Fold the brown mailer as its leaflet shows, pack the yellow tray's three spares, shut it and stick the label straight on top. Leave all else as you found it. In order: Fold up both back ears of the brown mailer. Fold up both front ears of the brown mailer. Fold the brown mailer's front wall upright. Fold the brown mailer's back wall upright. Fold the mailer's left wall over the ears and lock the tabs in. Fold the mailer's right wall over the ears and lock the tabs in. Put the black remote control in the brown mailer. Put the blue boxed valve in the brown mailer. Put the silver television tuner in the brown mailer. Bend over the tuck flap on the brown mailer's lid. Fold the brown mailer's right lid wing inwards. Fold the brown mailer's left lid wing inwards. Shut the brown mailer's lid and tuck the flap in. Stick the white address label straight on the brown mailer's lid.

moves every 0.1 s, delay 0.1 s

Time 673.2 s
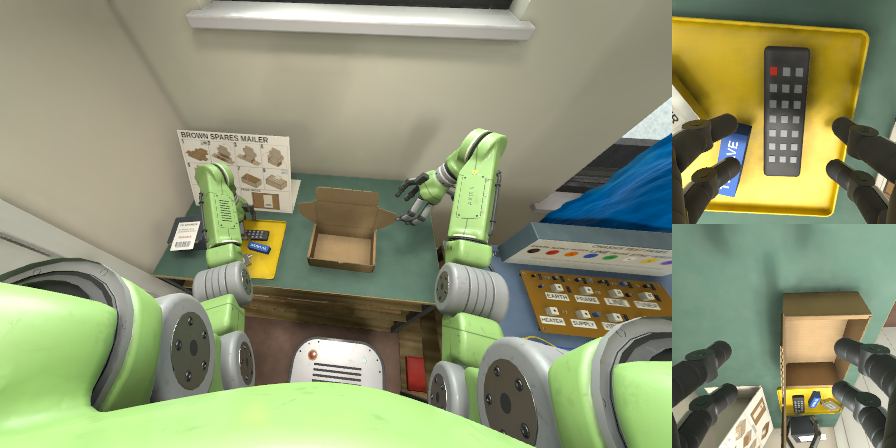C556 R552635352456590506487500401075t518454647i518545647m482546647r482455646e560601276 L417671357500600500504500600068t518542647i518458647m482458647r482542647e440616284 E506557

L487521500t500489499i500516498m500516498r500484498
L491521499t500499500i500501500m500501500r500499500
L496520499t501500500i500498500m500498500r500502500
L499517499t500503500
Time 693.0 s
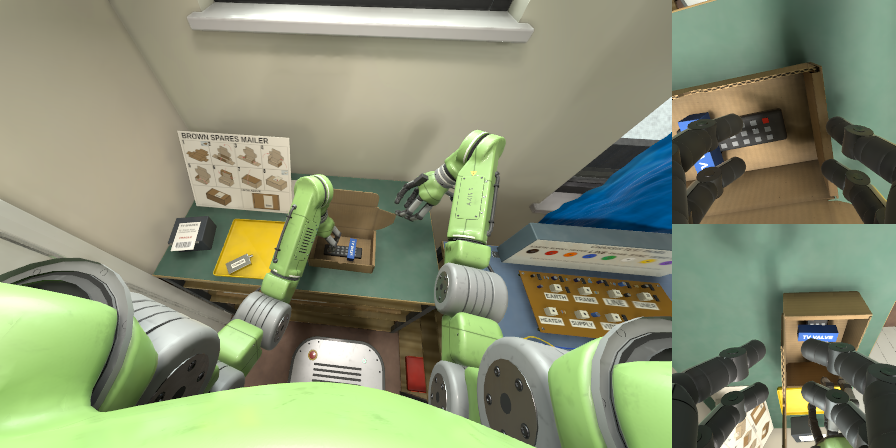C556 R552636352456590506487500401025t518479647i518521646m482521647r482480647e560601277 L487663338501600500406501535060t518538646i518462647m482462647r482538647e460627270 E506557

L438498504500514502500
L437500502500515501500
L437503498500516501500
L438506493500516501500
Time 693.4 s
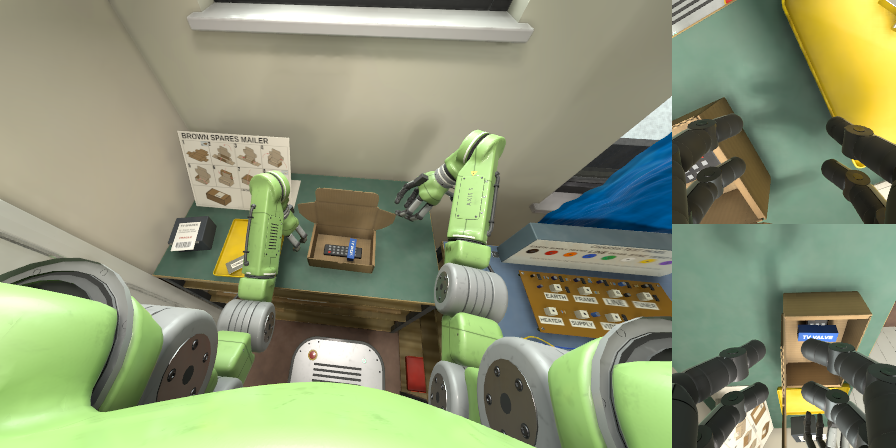C556 R552636352456590506487500401025t518479647i518521646m482521647r482480647e560601277 L457663340501600500418501557060t518538646i518462647m482462647r482538647e453624267 E506557

L439510487500516501500
L441512483501516501500
L442514481501517501500
L444514481500516501500
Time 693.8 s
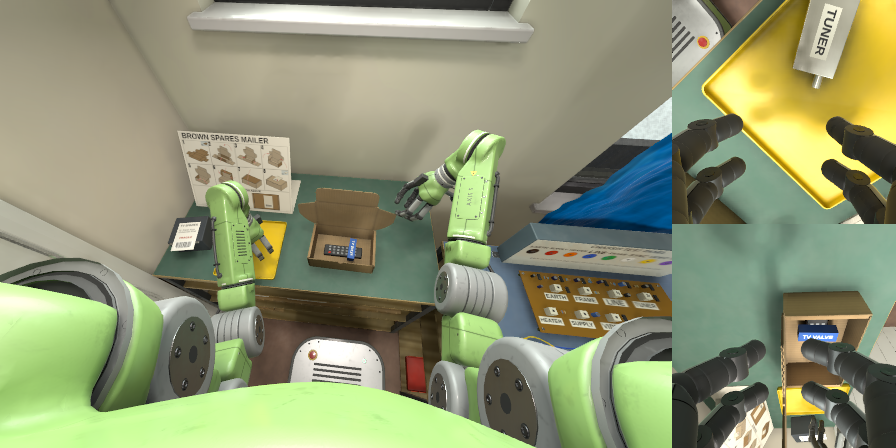C556 R552636352456590506487500401025t518479647i518521646m482521647r482480647e560601277 L431667334501600501434500575060t518538646i518462647m482462647r482538647e449624262 E506557

L451512484500514502500
L462509488500511502500
L479505493500506501500
L493501497
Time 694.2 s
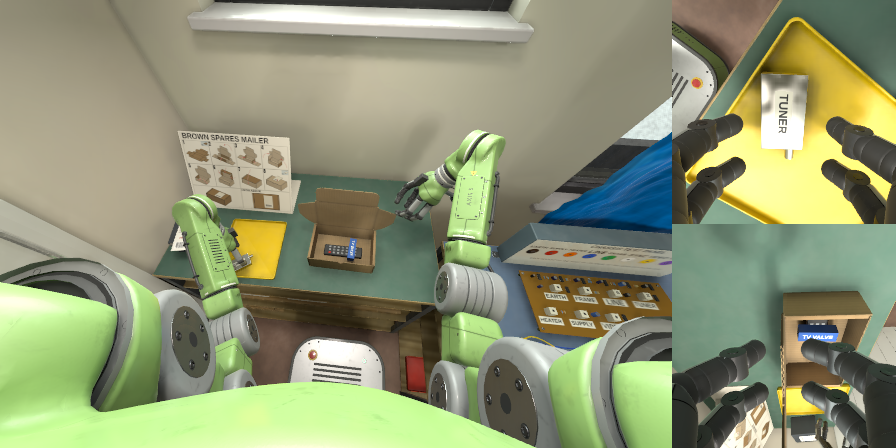C556 R552636352456590506487500401025t518479647i518521646m482521647r482480647e560601277 L412672329501600500450500586060t518538646i518462647m482462647r482538647e446625260 E506557

hold
hold
hold
hold
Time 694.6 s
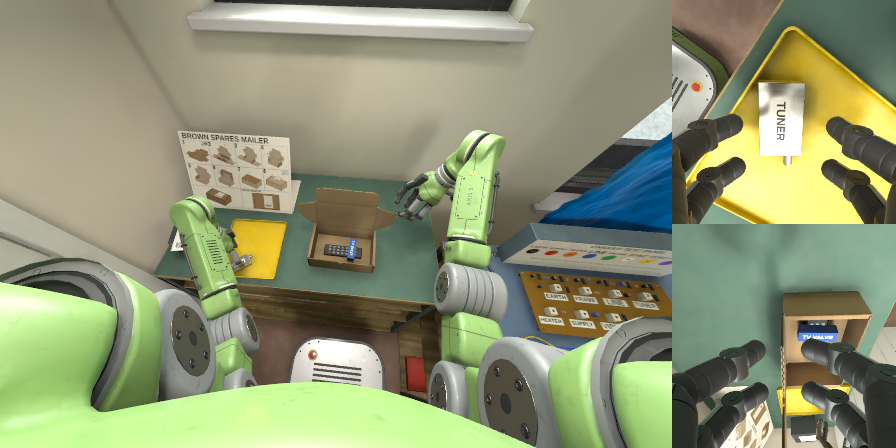C556 R552636352456590506487500401025t518479647i518521646m482521647r482480647e560601277 L412672328500600500450500587060t518538646i518462647m482462647r482538647e445625260 E506557

L501499499
hold
hold
hold
L504510501i500501500r500499500
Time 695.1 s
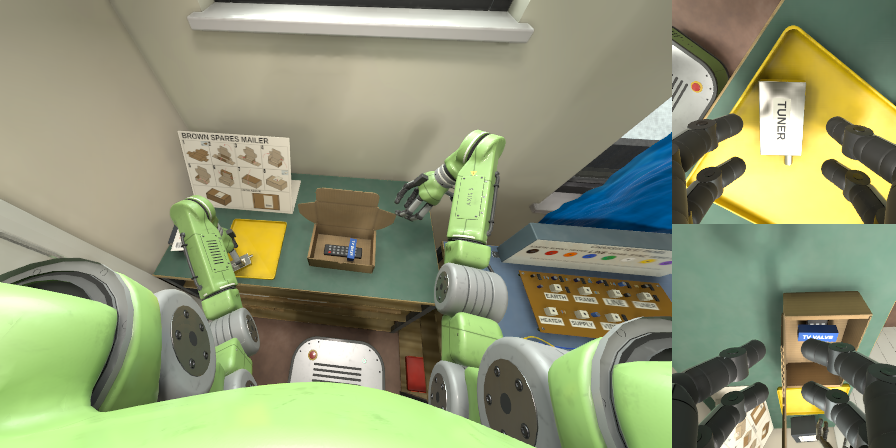C556 R552636352456590506487500401025t518479647i518521646m482521647r482480647e560601277 L412672328500600500450500587060t518538646i518462647m482462647r482538647e445625260 E506557

L508520503
L507522502
L504519501
L501518500
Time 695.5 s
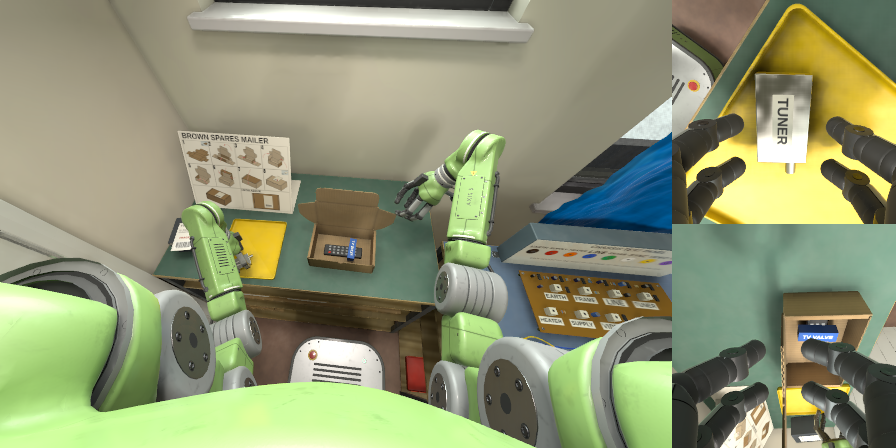C556 R552636352456590506487500401025t518479647i518521646m482521647r482480647e560601277 L414680329500600500450500587060t518538646i518463647m482462647r482538647e446628260 E506557

L500517499
L500510499
hold
hold
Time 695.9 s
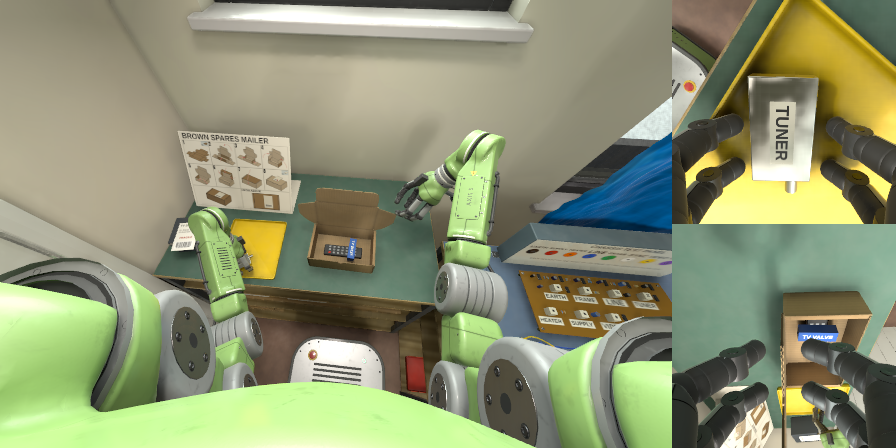C556 R552636352456590506487500401025t518479647i518521646m482521647r482480647e560601277 L414686330500600500450500587060t518538646i518462647m482462647r482537647e446630260 E506557

hold
Lt500495500i500505500m500505500r500495500
hold
Lt500495500r500495500
Lt500495500i500505500m500505500r500495500
Li500505500m500505500r500495500
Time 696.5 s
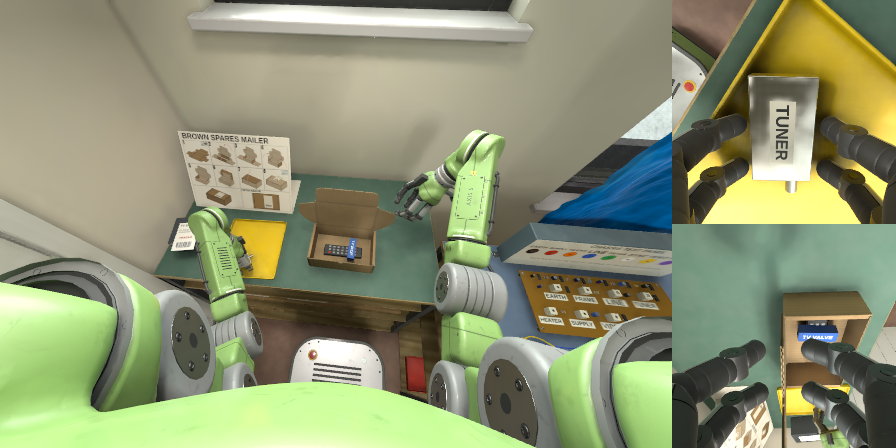C556 R552636352456590506487500401025t518479647i518521646m482521647r482480647e560601277 L414686330500600500450500587052t518533646i518465646m482465646r482534647e446630260 E506557

Lt500496500i500505500m500505500r500495500
Lt500496500i500505500m500505500r500495500
Lt500496500i500505500m500505500r500495500
Lt500501500i500501500m500500501r500499500
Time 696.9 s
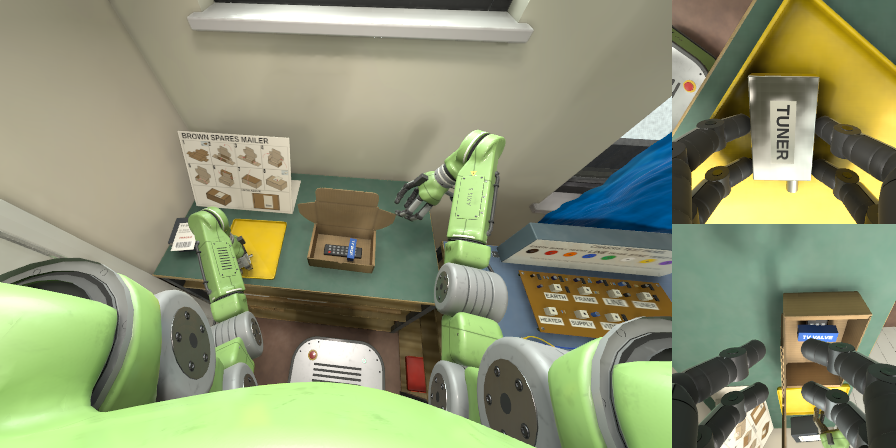C556 R552636352456590506487500401025t518479647i518521646m482521647r482480647e560601277 L414686330500600500450500587043t518528646i518469647m482469647r482529647e446630260 E506557

Lt500496499i500506499m500507499r500494499
Lt500492498i500513497m500513497r500487497
Lt500488497i500518496m500518495r500482495
Li500517496r500483495
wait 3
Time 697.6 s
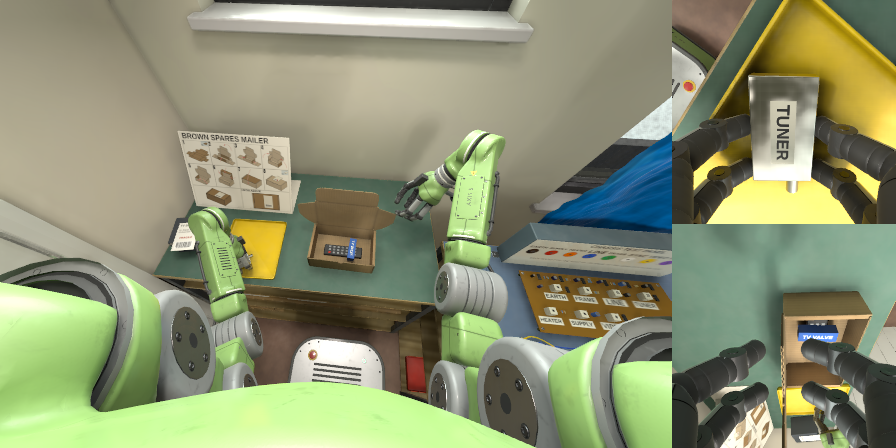C556 R552636352456590506487500401025t518479647i518521646m482521647r482480647e560601277 L414686330500600500450500587040t518527646i518471646m482471646r482527646e446630260 E506557

L500488498
L502475499500499500500
L509467502500496500500
L519468505500491500500
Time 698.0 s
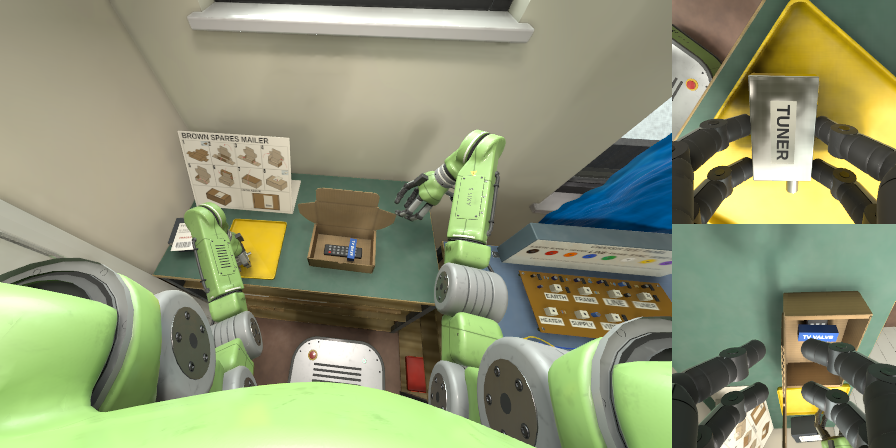C556 R552636352456590506487500401025t518479647i518521646m482521647r482480647e560601277 L415679330500600500449500586040t518527646i518471646m482471646r482527646e446628259 E506557

L535474511500485500500
L548480517500479500500
L554484518500477499500
L555485518500477499500
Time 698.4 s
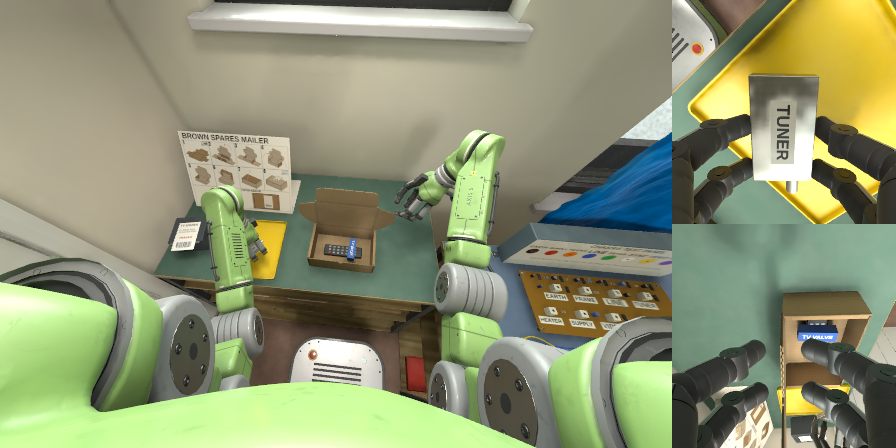C556 R552636352456590506487500401025t518479647i518521646m482521647r482480647e560601277 L429669335499600500432499573040t518527646i518471646m482471646r482527646e448626262 E506557

L557488515500478499500
Re500501501 L558490511500480499500e511494513
L559493507500483499500e513494512
L559497504500485499500e514497511
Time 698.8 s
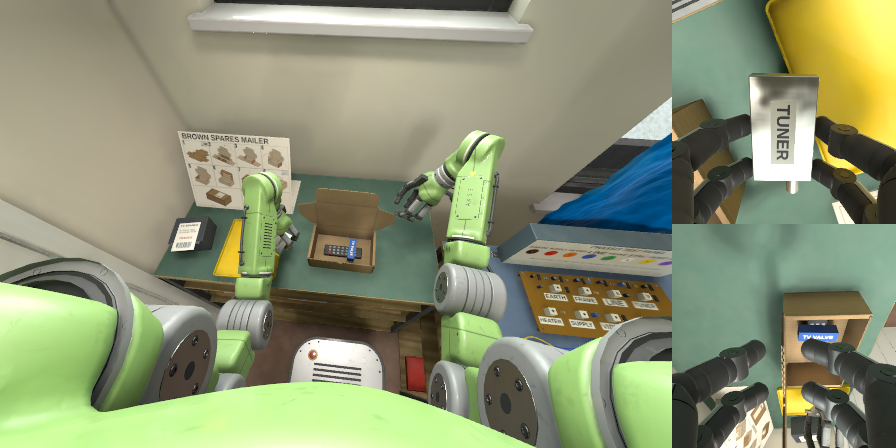C556 R552636352456590506487500401025t518479647i518521646m482521647r482480647e560602276 L457664341499600500410499544040t518527646i518471646m482471646r482527646e452625267 E506557

L559499502500486499500e515499511
L559499502500487499500
L559500502500487499500
L555503502501488499500
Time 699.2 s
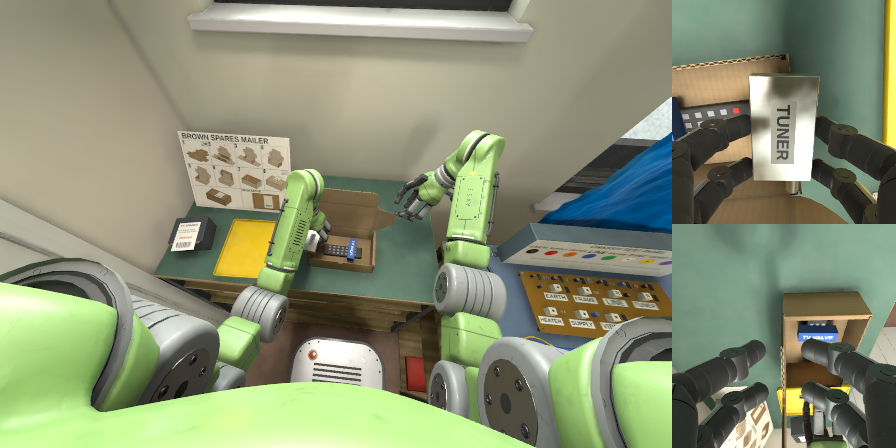C556 R552636352456590506487500401025t518479647i518521646m482521647r482480647e560602277 L483664343499600500403499524040t518527646i518471646m482471646r482527646e459624272 E506557

L538515502501492499500
L518528502500496499500
L506534503
L500533503
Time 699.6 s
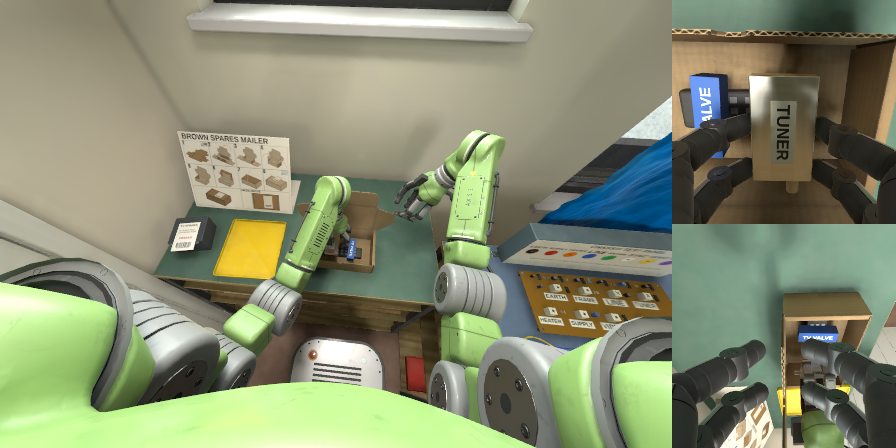C556 R552636352456590506487500401025t518479647i518521646m482521647r482480647e560602276 L497672344499600499401499514040t518527646i518471646m482471646r482527646e465627276 E506557

L498526502
L498517500
L499508499
hold
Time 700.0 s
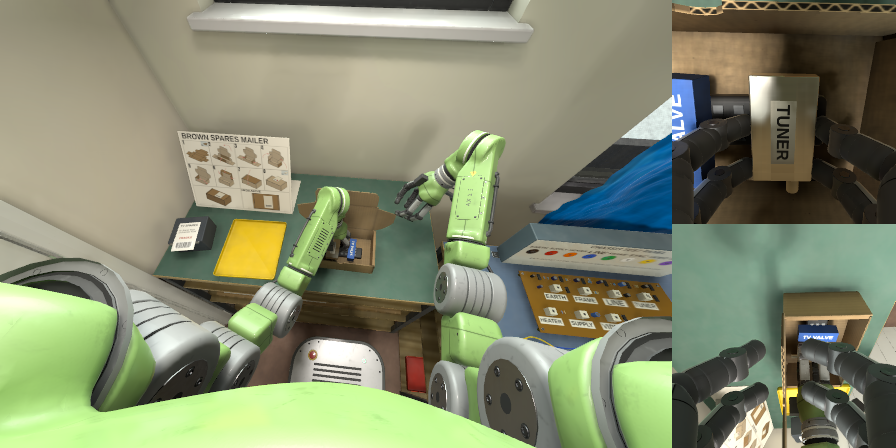C556 R552636352456590506487500401025t518479647i518521646m482521647r482480647e560602276 L497682345499600500401500514040t518527646i518471646m482471646r482527646e465631276 E506557

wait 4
L499500499
hold
hold
Lt500494498i500508498m500508498r500492498
Lt500501500i500501500m500501500r500499500
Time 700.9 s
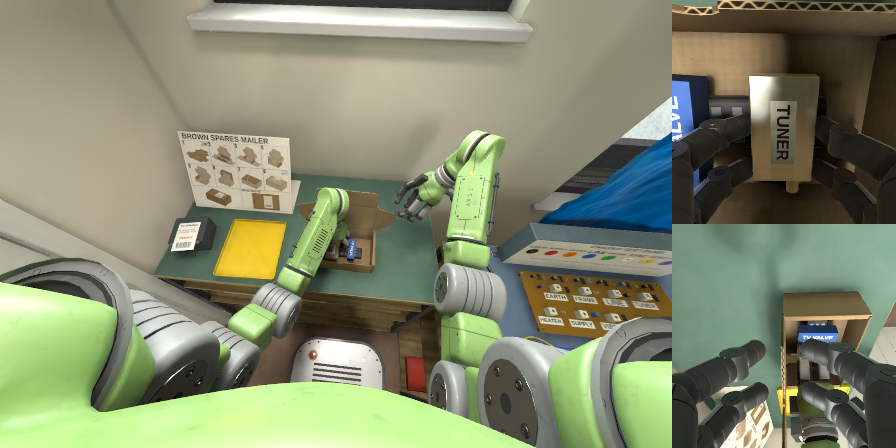C556 R552636352456590506487500401025t518479647i518521646m482521647r482480647e560602277 L497683345500600500401500514040t518527646i518471646m482471646r482527646e465631276 E506557

Li500499500m500499500r500501500
L499500499t500501500i500498500m500498500r500501500
Lt500502500i500498500m500498500r500502500
Lt500503500i500497500m500498500r500503500
Lt500504500i500495500m500497500r500504500
Lm500499500r500503500
Lt500501500i500495500m500499500
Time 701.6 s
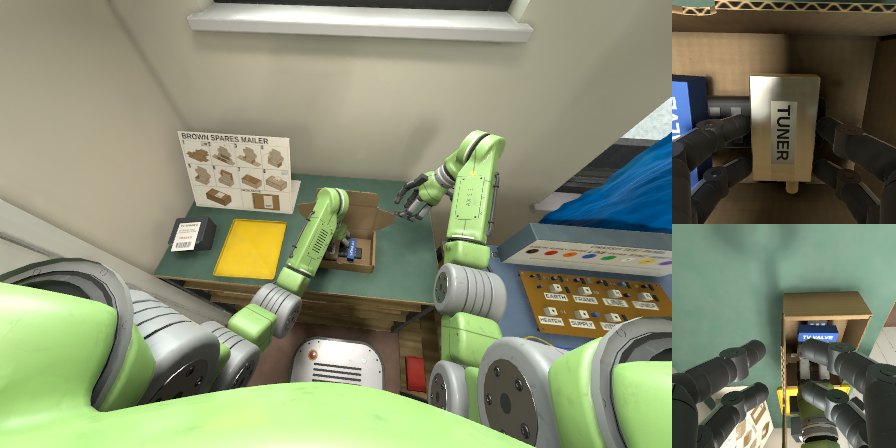C556 R552636352456590506487500401025t518479647i518521646m482521647r482480647e560602277 L497683345500600500401500514048t518532646i518468646m482467646r482531647e465631276 E506557

hold
hold
Li500498501
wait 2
L499492500
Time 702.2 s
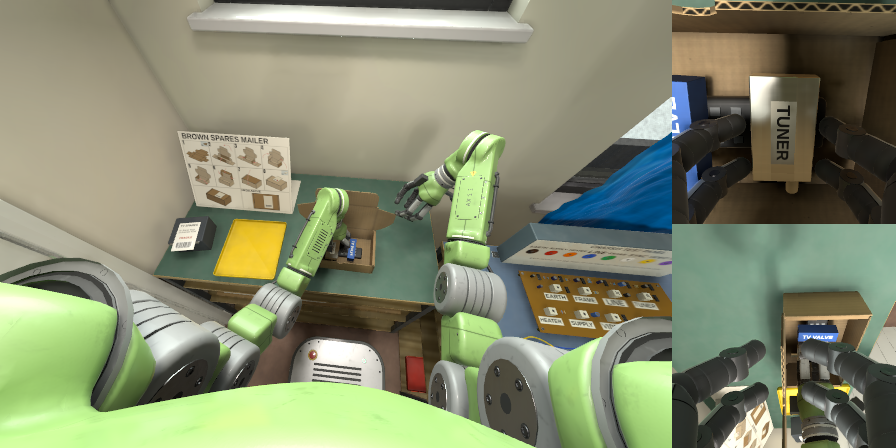C556 R552636352456590506487500401025t518479647i518521646m482521647r482480647e560602277 L497683345500600500401500514053t518533646i518464646m482467646r482533647e465631276 E506557

L499480500
L500477499t500501500i500502500r500501500
Li500503500
L500497499
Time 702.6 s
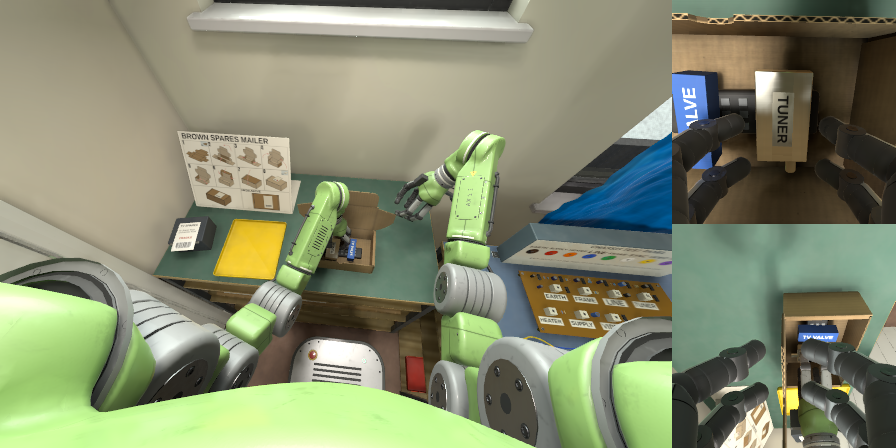C556 R552636352456590506487500401025t518479647i518521646m482521647r482480647e560602276 L497676345500600500401500514053t518533646i518464647m482467646r482533647e465630276 E506557

Lt500501500m500499500r500501500
hold
R499501499 L499492496t500495500i500505500m500505500r500495500
R497505499 L498479490t500495500m500505500r500495500
